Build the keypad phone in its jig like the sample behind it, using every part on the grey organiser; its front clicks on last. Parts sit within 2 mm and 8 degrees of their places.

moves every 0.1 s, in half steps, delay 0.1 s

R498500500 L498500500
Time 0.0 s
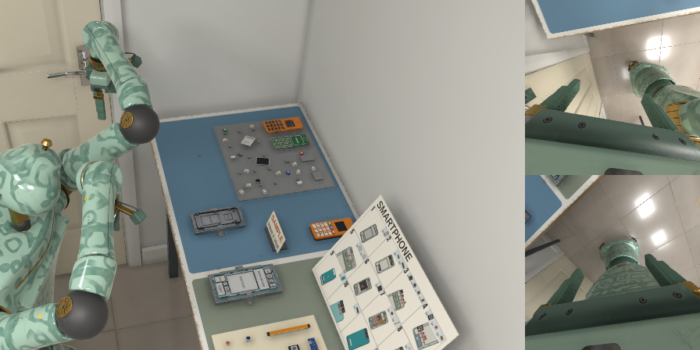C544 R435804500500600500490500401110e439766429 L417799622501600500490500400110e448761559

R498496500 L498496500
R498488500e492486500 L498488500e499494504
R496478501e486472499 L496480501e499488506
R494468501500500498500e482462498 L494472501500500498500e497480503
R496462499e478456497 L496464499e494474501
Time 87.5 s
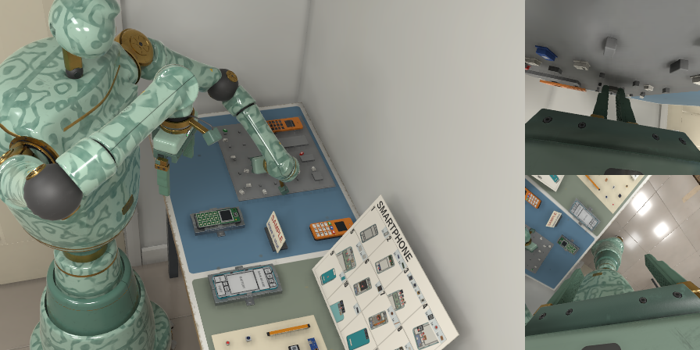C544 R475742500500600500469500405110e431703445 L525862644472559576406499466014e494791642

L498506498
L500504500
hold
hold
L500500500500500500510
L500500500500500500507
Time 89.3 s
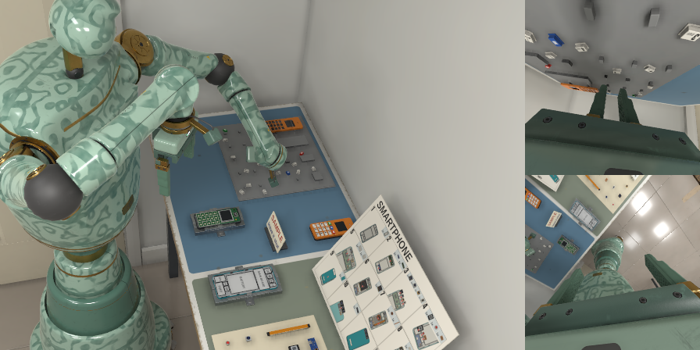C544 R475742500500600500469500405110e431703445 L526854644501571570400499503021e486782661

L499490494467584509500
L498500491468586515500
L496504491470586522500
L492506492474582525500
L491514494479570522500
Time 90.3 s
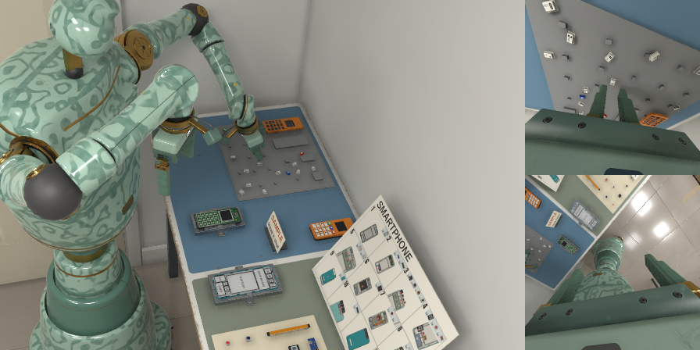C544 R475742500500600500469500405110e431703445 L523857641527596509466501594021e470763681

L500502500500502500500
hold
L498500500
hold
hold
hold
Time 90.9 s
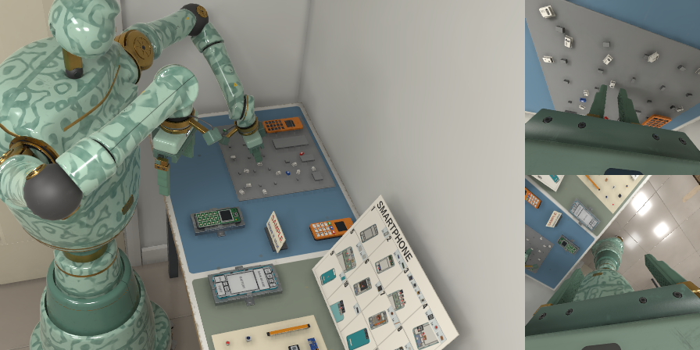C544 R475742500500600500469500405110e431703445 L523858641527596509467501594021e470763681

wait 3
L502508500500500500491
L505518503500502500500
L505522503
L505520503500502500500
L506516501
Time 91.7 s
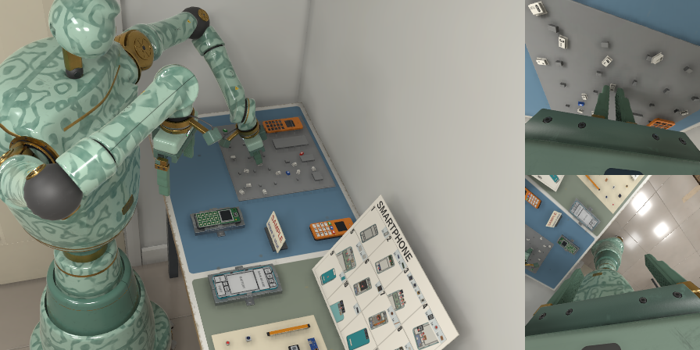C544 R475742500500600500469500405110e431703445 L525863642527596509468501595012e471766680

L504512501
L502508500
hold
L500500500
L500500500500500500495
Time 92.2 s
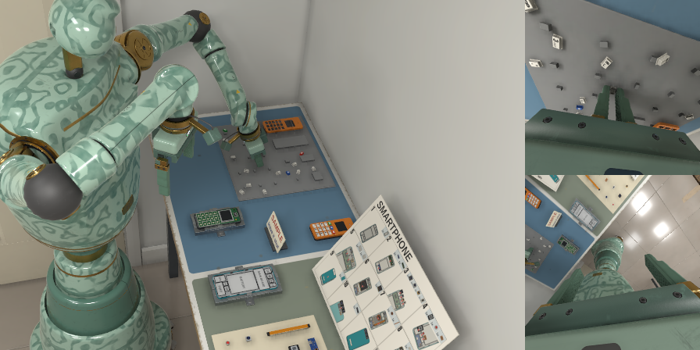C544 R475742500500600500469500405110e431703445 L525864642527596509468501595012e472767679

hold
hold
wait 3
L500492500
L498484500
L492476488500492500500
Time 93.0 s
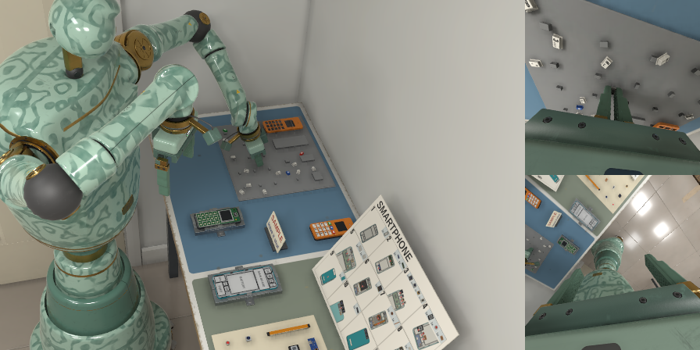C544 R475742500500600500469500405110e431703445 L525863642527596509468501595007e471766680

L485470474498482502500
L475464449493468503500
L463462428491452504500
L453472409489440504500
L448484396487432503500
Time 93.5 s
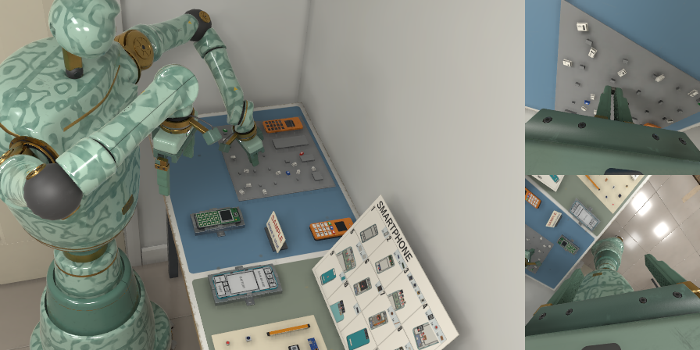C544 R475742500500600500469500405110e431703445 L517854626521597511436505577007e474769677

L446494389485430501500e542552450
L446500389486428499500e542558442
L447500391486428499500
L446500389486428497500
L447500389487428493500
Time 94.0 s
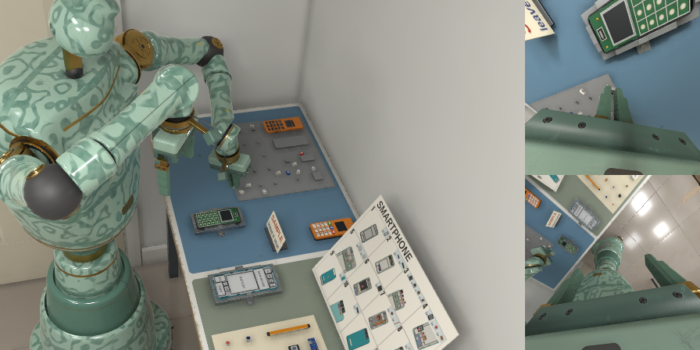C544 R475742500500600500469500405110e431703445 L502853596515598510403513519007e485786660

L450500394489432493500
L458500414491442494500
L468500435493454494500
L479504458495470495500
L487510476497484497500
